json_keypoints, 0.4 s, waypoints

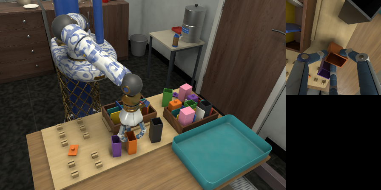R 635 17 98, 0 1 -100, 98 -19 0, 39, tips 0 -26 146, 25 14 147, -24 14 147. Base. Camera 1154 -259 758, -67 42 -61, 49 87 6
{"arm": {"points": [634.9, 16.5, 218.5, 605.8, 22.8, 98.6, 663.5, 11.7, 98.4], "thumb": [0.0, -26.1, 146.5], "index": [24.6, 13.5, 146.8], "middle": [-24.4, 13.8, 146.6]}, "base": [0.0, 0.0, 0.000]}

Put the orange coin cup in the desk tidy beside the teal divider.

{"arm": {"points": [635.1, 16.5, 230.0, 615.8, 20.9, 110.1, 653.9, 13.6, 109.9], "thumb": [0.0, -6.6, 136.2], "index": [-4.1, -2.5, 130.0], "middle": [4.2, -2.2, 130.7]}, "base": [-0.1, 0.1, 0.000]}
